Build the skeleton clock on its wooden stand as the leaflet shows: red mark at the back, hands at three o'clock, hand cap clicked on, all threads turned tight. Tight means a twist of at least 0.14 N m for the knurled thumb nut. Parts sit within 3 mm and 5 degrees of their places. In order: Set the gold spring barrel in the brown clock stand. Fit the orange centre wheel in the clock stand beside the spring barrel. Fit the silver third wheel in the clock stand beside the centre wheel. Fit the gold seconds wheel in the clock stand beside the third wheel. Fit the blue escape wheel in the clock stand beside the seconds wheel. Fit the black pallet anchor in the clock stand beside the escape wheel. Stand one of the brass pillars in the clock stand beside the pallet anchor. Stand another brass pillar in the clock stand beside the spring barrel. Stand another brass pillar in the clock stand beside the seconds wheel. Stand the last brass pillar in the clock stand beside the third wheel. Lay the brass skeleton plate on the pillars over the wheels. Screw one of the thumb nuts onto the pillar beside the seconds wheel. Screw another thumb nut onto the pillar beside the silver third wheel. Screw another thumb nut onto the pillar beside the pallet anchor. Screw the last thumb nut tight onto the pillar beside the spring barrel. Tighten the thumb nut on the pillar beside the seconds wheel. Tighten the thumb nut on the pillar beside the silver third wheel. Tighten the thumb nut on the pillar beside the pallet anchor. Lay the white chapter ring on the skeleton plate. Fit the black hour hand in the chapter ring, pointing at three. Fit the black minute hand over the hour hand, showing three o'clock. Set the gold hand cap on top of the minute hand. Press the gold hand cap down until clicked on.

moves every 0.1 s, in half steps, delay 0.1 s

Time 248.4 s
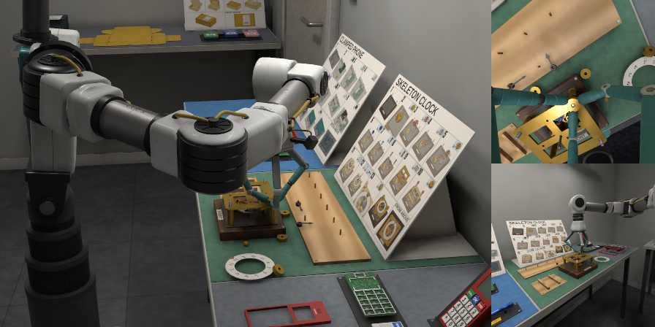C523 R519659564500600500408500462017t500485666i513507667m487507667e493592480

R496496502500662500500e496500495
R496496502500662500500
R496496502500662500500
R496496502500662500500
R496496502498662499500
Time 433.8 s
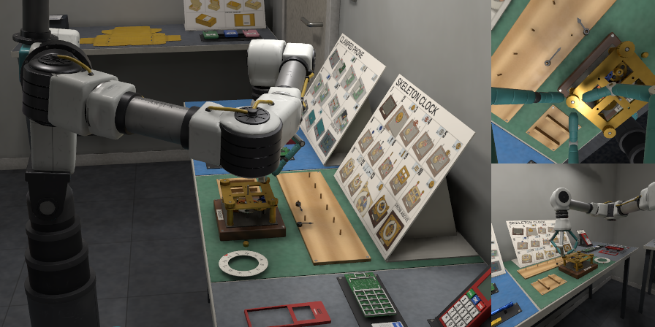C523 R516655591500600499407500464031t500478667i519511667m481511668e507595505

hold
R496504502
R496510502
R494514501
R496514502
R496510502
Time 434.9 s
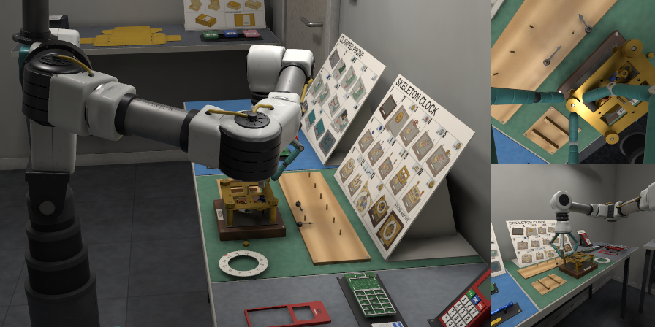C523 R516658591500600500407500463031t500478667i519511667m481511668e507597504

R498498503500502500500t500505500i496498500m504497500
hold
Rt500505500i496498500m504497500
R499496502500502500500t500505500i496498500m504497500
R497496501500506500500t500505500i496498500m504497500
R497496501500512500500t500499500i500500501m500500499
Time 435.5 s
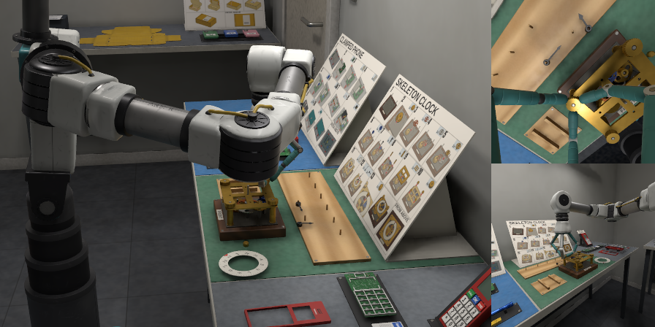C523 R516658592500600500407500464019t500485668i514508668m486508668e507597504

R497498501500520500500t500508494i491494494m510494493
R497498501500530500500t500517488i481489487m520489486
R499498502500538500500t500524483i474485480m527485480
R498496503501542498500t500520487i477487484m524486484
R496496502501544498500t500515492i481490488m520487487
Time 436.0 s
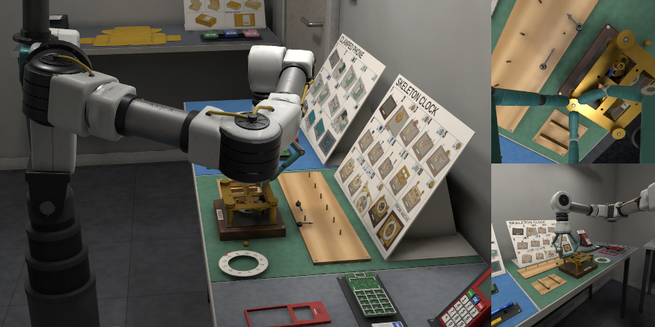C523 R516658592500600500401500483015t500489663i514507667m488510667e507597504

R496496502500544500500i477488484m522484484
R497498501500544500500i476490484m520484484
R497498501500546500500i475490483m521484483
R497498501500546500500t500516492i473489481m523482481
R496498502500546500500t500517491i472488479m524481479
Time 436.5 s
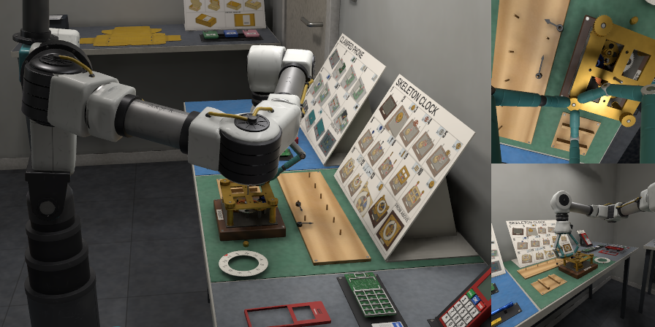C523 R516658592500600500401500513015t500489663i514506667m489509667e506598504

R496498502500546500500i471489479
R496498502500546500500t500516492
R496498502500546500500
R496498502500546500500
R496498502500540500500e498500499
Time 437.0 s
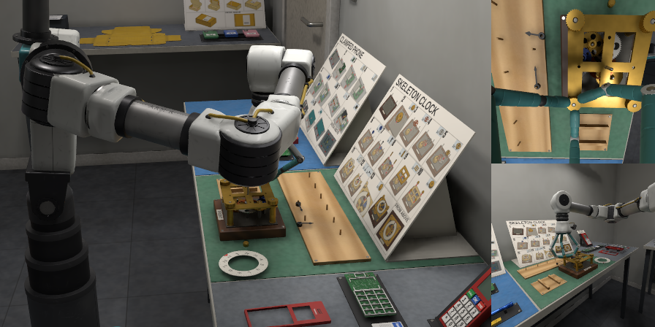C523 R516658592500600500409500542015t500489663i514506667m489509667e506599505

R496498502500532500500t500516493i470490478
R496498502500524500500
R496498502500520500500
R496498502500518500500t500515494i470491478m524480479
R496498502500516500500
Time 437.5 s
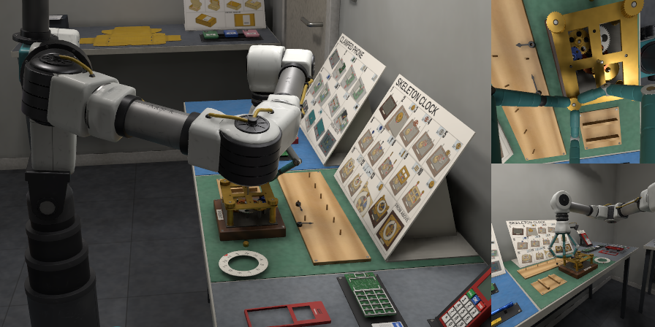C523 R516658592501600500418501557015t500489663i515506667m489510667e506599505

R497498501500500500500
Ri469491477m523479478
hold
hold
hold
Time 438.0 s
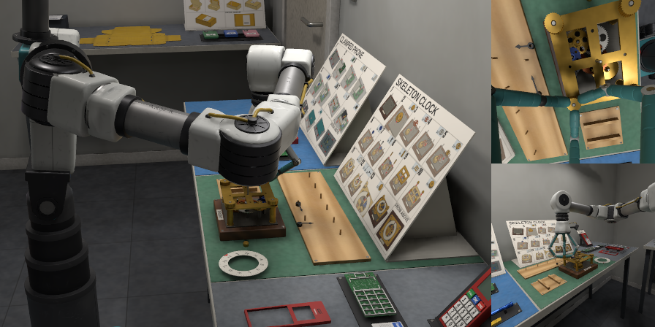C523 R516658591501600500418501557015t500489663i514507667m489509667e506599505

R499498502500512500500t500514495i469492477m524479477
R498498503500522500500
R498498503500522500500
hold
hold
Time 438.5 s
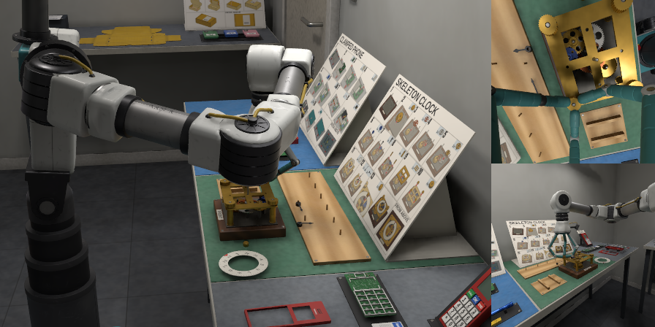C523 R516658591501600499423501564015t500489664i514507667m489509667e507599505

Rt500513496i468492476m524478476
hold
hold
Rt500507498i483494490m514488490
R499500502t500500499i500499500m501500500
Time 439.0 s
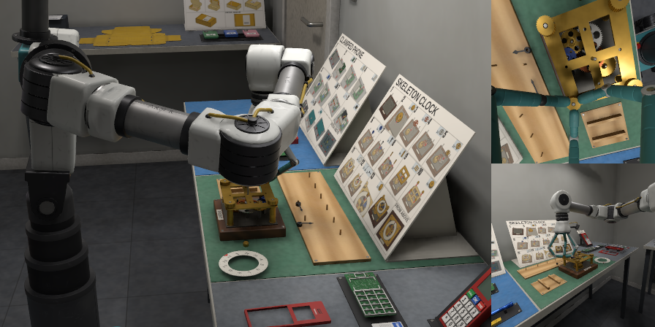C523 R516658592501600499423501564015t500488664i514507667m488508667e507599505

Rt500499499i501500500m500501500
Rt500498499i501501500m499502500
Rt500498500i501502500m498501500
Rt500497501i502502500m497501500
Rt500496501i503502500m497501500
Ri502501500
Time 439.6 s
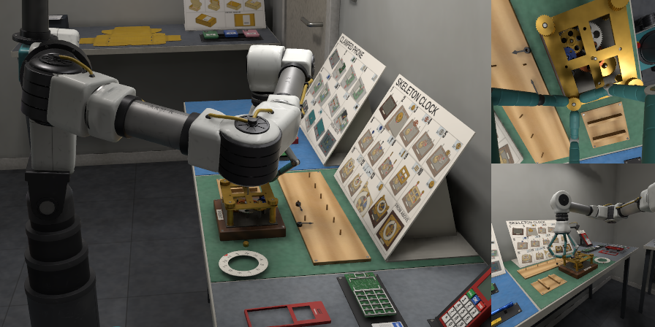C523 R516658592501600500424501565023t500485664i517509667m485511668e506599505

hold
Rt500498502m498500500
R497490501t500498502
R497478501t500498502i500501500m498499500
R497460501
R496444502t500499501e504468498
R496434502e505450496
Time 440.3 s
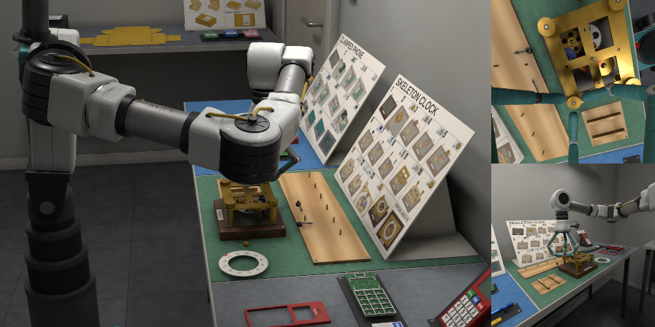C523 R516655591500600500424501565028t500481667i518510667m482510668e507597505

R498432503e505442496
R499444502
R499462502
hold
hold
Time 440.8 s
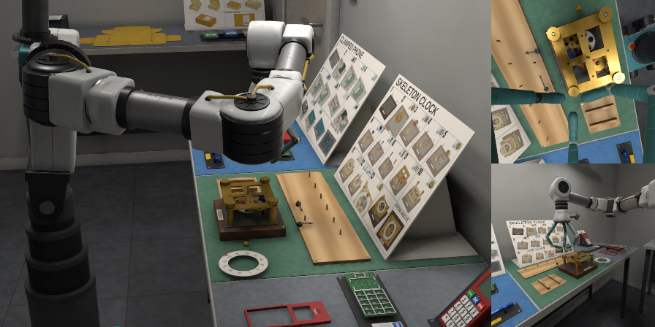C523 R516645592501600500424501565028t500480667i518510667m482510668e508589506

hold
hold
Rt500499501i500500501
Rt500490511i507504510m493504510
Rt500467526i526515526m473515526
Rt500442529i549529530m450529530
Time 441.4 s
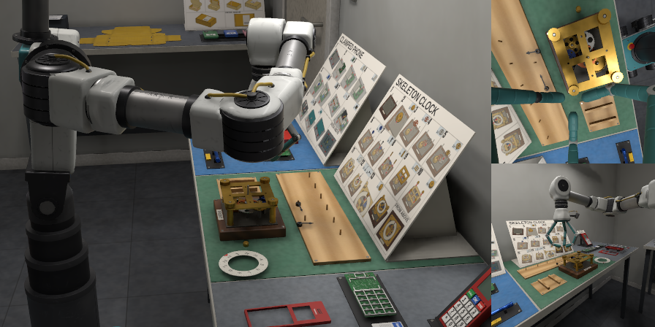C523 R516644592500600500424501565040t500473675i523513674m478513674e508589506

Rt500443519i554532519m445532519
Rm464521506
Rt500482500i516509500m484509500
hold
Ri501500500
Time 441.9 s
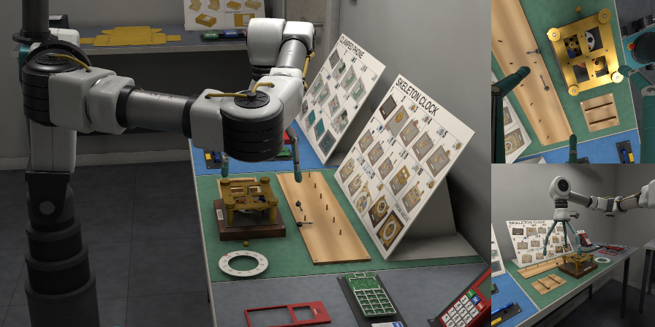C523 R516644592501600500424501565175t500406700i583548700m417548700e508589506

R495496497500496500500t500503500i498498500m503499500
R492492473500472500500t500509500i493496500m508496500
R487486443500444500500t500511500i490495500m510494500
R483488411500410500500t500511499i491495499m509495499
R479494392500386500500t500511499i491495499m509495499
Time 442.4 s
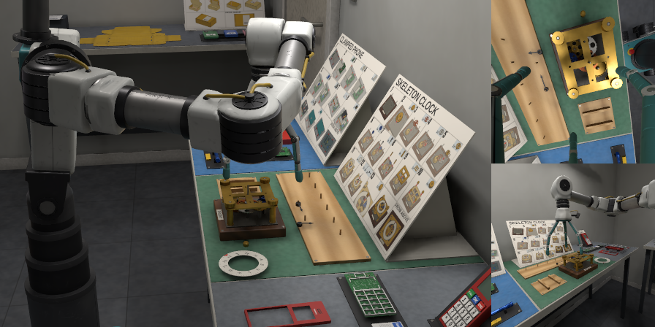C523 R515643587501600500414501551159t500414700i574543700m426543700e505588499

R477500381499370502500t500511500i491494500m509495500
R474504377499364502500t500513500i490494500m510494500
R475506375497360501500t500513500i489494500m510494500
R474506374498360499500t500512500i490494500m510494500e401496383
R474506374498358499500t500506500i491495500m509494500e393492387
